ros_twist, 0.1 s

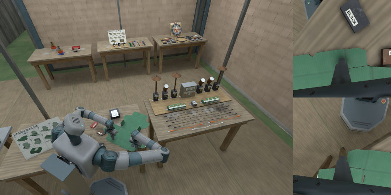R 468 -198 19, 0 0 -100, 0 100 0, 0. L 464 105 19, 0 0 -100, 0 100 0, 0. Base. Camera -248 -691 1474, 68 35 -65, 45 -89 -1

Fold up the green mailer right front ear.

right_twist: {linear: {x: -0.003, y: 0.035, z: -0.004}, angular: {x: 0.00, y: 0.00, z: 0.00}}
right_gripper: {position: 0.000}
left_twist: {linear: {x: -0.006, y: 0.001, z: -0.004}, angular: {x: 0.00, y: 0.00, z: 0.00}}
left_gripper: {position: 0.000}
cmd_vel: {linear: {x: 0.000, y: 0.000}, angular: {z: 0.00}}
